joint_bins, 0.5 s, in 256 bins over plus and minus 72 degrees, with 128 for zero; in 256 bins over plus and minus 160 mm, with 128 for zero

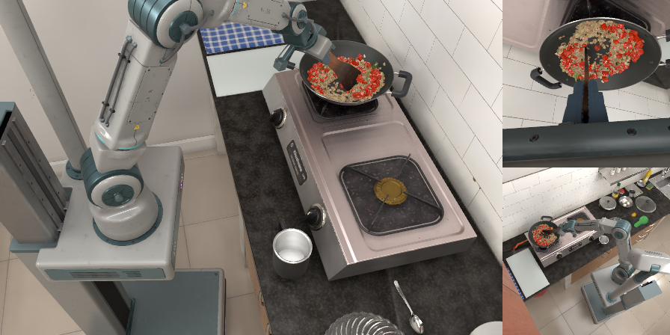R joints -23 22 19 103 -27 20 16, 550 375 320, 49 35 -80, -68 72 -11, 4. Torso joints 594. Base. Camera 352 -588 1100, 0 61 -79, 100 -1 -1

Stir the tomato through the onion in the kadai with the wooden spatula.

161 127 152 124 179 149 84 0 128 128 128 128
